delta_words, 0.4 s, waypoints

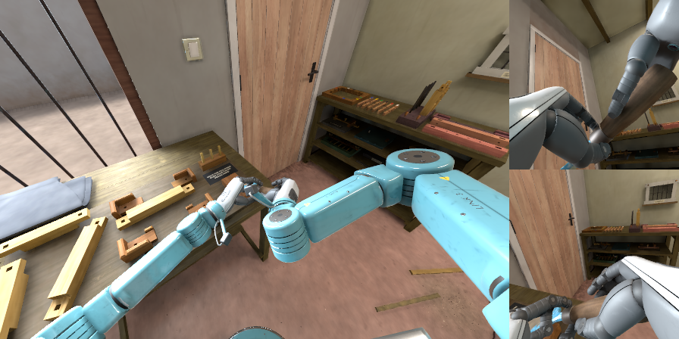R 44 390 329, -43 67 60, 78 -6 63, 38, tips 14 20 124, 21 73 125, 4 73 125. L 14 423 360, 80 43 42, -9 78 -62, 11, tips 15 -28 124, 15 -63 125, 6 -45 63. Base. Head -9 43. Camera 576, 0 68 73, 100 0 0

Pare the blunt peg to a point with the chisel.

R up 3 near 4 tipaway 1 ccw 4 tipright 3t500499500i500500500m500500500 L up 1 close 11t502484495i502514496m500500500 B500500500
